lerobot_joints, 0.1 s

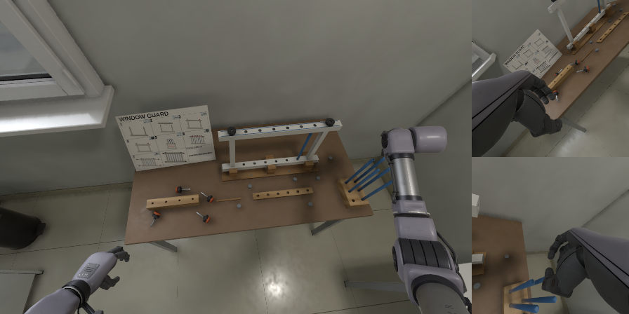R joints 30 34 66 13 -67 28, 581 -606 329, 0 2 -100, 78 -63 -1, 8, tips 16 30 108, 22 63 110, 5 44 74, -11 40 66, -27 38 60. L joints -46 47 133 18 -43 22, 288 345 263, 0 -1 -100, -97 26 0, 41, tips 15 -19 124, 23 -74 125, 5 -75 126, -11 -40 66, -27 -38 59. Torso joints 614. Base. Head -6 60. Camera 226 -7 990, 50 -6 -87, -11 -99 0
{"right_j1.pos": 29.9, "right_j2.pos": 33.6, "right_j3.pos": 66.4, "right_j4.pos": 13.3, "right_j5.pos": -66.8, "right_j6.pos": 28.3, "right_grip.pos": 8, "right_thumb_x.pos": 15.6, "right_thumb_y.pos": 30.1, "right_thumb_z.pos": 108.2, "right_index_x.pos": 22.3, "right_index_y.pos": 62.8, "right_index_z.pos": 109.8, "right_middle_x.pos": 5.0, "right_middle_y.pos": 43.7, "right_middle_z.pos": 74.3, "right_ring_x.pos": -11.3, "right_ring_y.pos": 40.0, "right_ring_z.pos": 65.6, "right_little_x.pos": -27.1, "right_little_y.pos": 37.8, "right_little_z.pos": 59.7, "left_j1.pos": -45.5, "left_j2.pos": 46.8, "left_j3.pos": 132.9, "left_j4.pos": 18.2, "left_j5.pos": -43.2, "left_j6.pos": 22.2, "left_grip.pos": 43, "left_thumb_x.pos": 15.4, "left_thumb_y.pos": -18.8, "left_thumb_z.pos": 124.0, "left_index_x.pos": 22.9, "left_index_y.pos": -74.2, "left_index_z.pos": 125.1, "left_middle_x.pos": 5.0, "left_middle_y.pos": -75.1, "left_middle_z.pos": 125.6, "left_ring_x.pos": -11.3, "left_ring_y.pos": -40.0, "left_ring_z.pos": 65.6, "left_little_x.pos": -27.1, "left_little_y.pos": -37.6, "left_little_z.pos": 59.2, "t1.pos": 613.7, "forward.pos": 0.0, "left.pos": 0.0, "turn_left.pos": 0.0, "pan.pos": -6.4, "tilt.pos": 59.9}

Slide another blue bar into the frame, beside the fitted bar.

{"right_j1.pos": 29.3, "right_j2.pos": 34.7, "right_j3.pos": 63.0, "right_j4.pos": 11.5, "right_j5.pos": -64.4, "right_j6.pos": 32.3, "right_grip.pos": 9, "right_thumb_x.pos": 15.6, "right_thumb_y.pos": 30.0, "right_thumb_z.pos": 108.2, "right_index_x.pos": 22.6, "right_index_y.pos": 62.0, "right_index_z.pos": 109.8, "right_middle_x.pos": 5.0, "right_middle_y.pos": 43.8, "right_middle_z.pos": 73.6, "right_ring_x.pos": -11.5, "right_ring_y.pos": 40.1, "right_ring_z.pos": 64.9, "right_little_x.pos": -27.5, "right_little_y.pos": 38.2, "right_little_z.pos": 59.3, "left_j1.pos": -45.5, "left_j2.pos": 46.8, "left_j3.pos": 132.9, "left_j4.pos": 18.2, "left_j5.pos": -43.3, "left_j6.pos": 22.2, "left_grip.pos": 42, "left_thumb_x.pos": 15.3, "left_thumb_y.pos": -18.9, "left_thumb_z.pos": 124.0, "left_index_x.pos": 23.2, "left_index_y.pos": -74.4, "left_index_z.pos": 125.2, "left_middle_x.pos": 5.0, "left_middle_y.pos": -75.6, "left_middle_z.pos": 125.6, "left_ring_x.pos": -11.6, "left_ring_y.pos": -39.9, "left_ring_z.pos": 65.0, "left_little_x.pos": -27.1, "left_little_y.pos": -37.6, "left_little_z.pos": 59.3, "t1.pos": 613.7, "forward.pos": 0.1, "left.pos": 0.0, "turn_left.pos": 0.0, "pan.pos": -6.4, "tilt.pos": 59.9}
